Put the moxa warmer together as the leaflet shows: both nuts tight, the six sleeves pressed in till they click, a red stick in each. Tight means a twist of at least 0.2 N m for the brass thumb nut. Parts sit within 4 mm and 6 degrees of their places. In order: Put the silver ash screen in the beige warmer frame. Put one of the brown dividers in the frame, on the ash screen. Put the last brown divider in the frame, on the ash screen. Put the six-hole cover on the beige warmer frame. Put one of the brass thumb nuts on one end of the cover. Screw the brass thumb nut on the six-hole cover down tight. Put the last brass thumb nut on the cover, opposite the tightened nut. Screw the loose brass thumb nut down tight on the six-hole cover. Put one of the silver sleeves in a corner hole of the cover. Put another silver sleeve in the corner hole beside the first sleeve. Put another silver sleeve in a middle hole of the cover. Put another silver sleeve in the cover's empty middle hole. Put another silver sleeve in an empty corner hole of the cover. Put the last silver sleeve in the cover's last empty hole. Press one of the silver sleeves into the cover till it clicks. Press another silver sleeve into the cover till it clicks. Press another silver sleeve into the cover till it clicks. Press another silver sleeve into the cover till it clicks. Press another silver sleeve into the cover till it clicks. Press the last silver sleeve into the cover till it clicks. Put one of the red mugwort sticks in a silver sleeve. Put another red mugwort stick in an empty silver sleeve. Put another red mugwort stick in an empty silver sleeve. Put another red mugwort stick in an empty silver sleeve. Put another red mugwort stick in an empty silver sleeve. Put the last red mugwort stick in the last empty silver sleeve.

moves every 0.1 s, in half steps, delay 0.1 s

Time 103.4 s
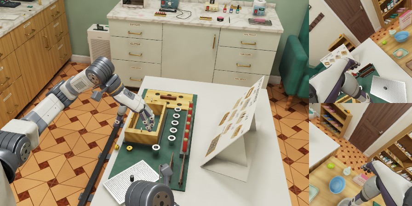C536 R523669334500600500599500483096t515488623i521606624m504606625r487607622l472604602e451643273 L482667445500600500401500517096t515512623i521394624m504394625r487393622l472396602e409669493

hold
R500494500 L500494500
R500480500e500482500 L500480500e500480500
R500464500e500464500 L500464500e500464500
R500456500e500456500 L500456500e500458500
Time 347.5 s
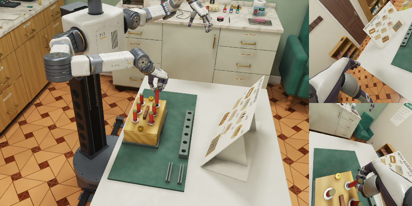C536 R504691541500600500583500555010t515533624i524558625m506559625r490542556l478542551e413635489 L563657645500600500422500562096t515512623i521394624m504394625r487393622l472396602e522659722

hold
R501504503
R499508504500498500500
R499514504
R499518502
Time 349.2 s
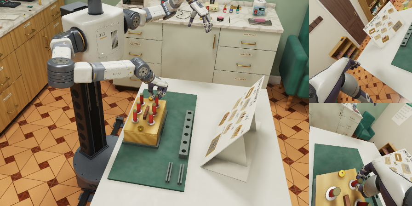C536 R504703541500600500583500556010t515533624i524558625m506559625r490542556l478542551e414640488 L563657645500600500422500562096t515512623i521394624m504394625r487393622l472396602e522659722

hold
Rt500507498i499497499m500497499r500501500
Rt500502500i500499500m500499500
R500498500t500499500i500501500m500501500r500499500
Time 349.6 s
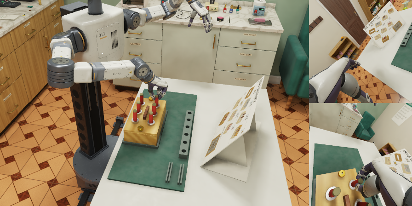C536 R504703541500600500583500556011t515533624i524558625m506559625r490542556l478542551e414641488 L563657645500600500422500562096t515512623i521394624m504394625r487393622l472396602e522659722

R500496500t500497500i500503500m500503500r500499500
R500492500t500495500i500505500m500505500
R500468500t500482500i500519500m500519500r500500503l500498504e494480501
R496440502t500479500i500523500m500523500r500499503l500499503e491466503
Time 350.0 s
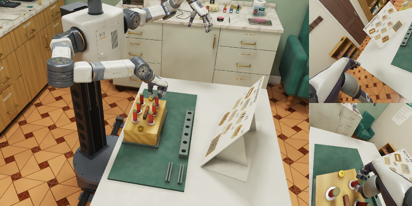C536 R504700541500600500583500556024t515526624i524565625m506566625r490541557l478542551e414639488 L563657645500600500422500562096t515512623i521394624m504394625r487393622l472396602e522659722

R488418511t500483500m500518500r500499507l501498506e483460503
R473406523l500500503e476458503
R453416538500500500500l500500503e469460503
R438436550r500500502l500500502e463462504
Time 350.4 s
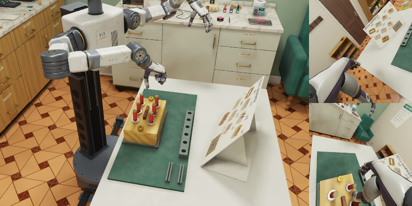C536 R498681546500600500583500556059t515510624i524584625m506584625r490540563l478540557e409630489 L563657645500600500422500562096t515512623i521394624m504394625r487393622l472396602e522659722

R433460554r500500502
R437478551r500500502
R453490538l501500501
R470496523r500500501
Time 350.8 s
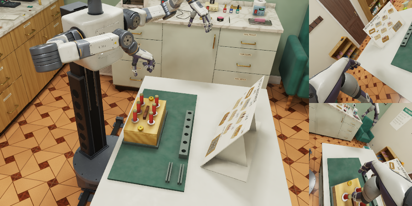C536 R485675557501600500583500556060t515509624i524584625m506584625r490540565l478540558e402625490 L563657645500600500422500562096t515512623i521394624m504394625r487393622l472396602e522659722

R484500513
R490502508l500499501
R495500504
hold
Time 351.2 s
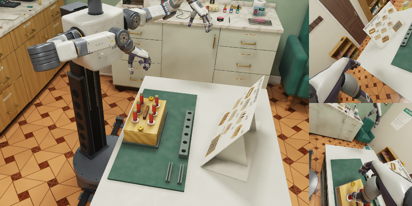C536 R483675559500600500583500556060t515509624i524584625m506584625r490540566l478539560e401625490 L563657645500600500422500562096t515512623i521394624m504394625r487393622l472396602e522659722

hold
hold
hold
hold
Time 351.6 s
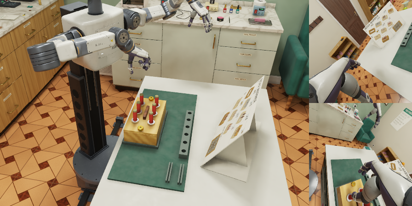C536 R483675559500600500583500556060t515509624i524584625m506584625r490540566l478539560e401625490 L563657645500600500422500562096t515512623i521394624m504394625r487393622l472396602e522659722

hold
hold
hold
hold
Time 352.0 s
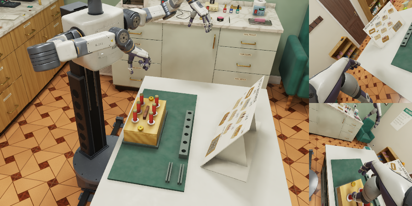C536 R483675559500600500583500556060t515509624i524584625m506584625r490540566l478539560e401625490 L563657645500600500422500562096t515512623i521394624m504394625r487393622l472396602e522659722

done
